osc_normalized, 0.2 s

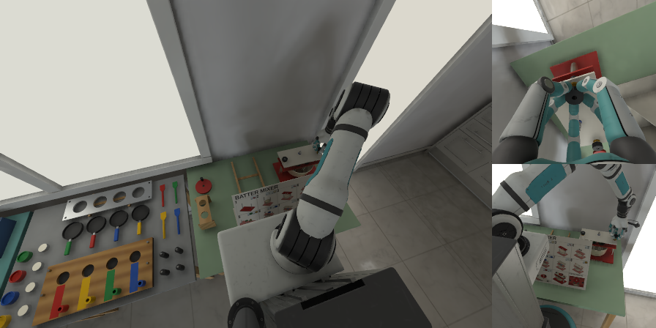R 509 -430 989, 0 0 -100, -27 96 0, 25, tips 0 -19 146, 19 -6 146, 12 18 146, -12 17 147, -20 -6 146. Base. Camera 11 164 1795, 54 -16 -83, -28 -96 0

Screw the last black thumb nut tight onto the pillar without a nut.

[-0.001, -0.005, -0.031, 0.000, 0.000, 0.000, 0.87, 0.000, 0.000, 0.000, 0.000, 0.000, 0.000, 0.000, 0.000, 0.000, 0.000, 0.000, 0.000, 0.000, 0.000, 0.000, 0.000, 0.000, 0.000]
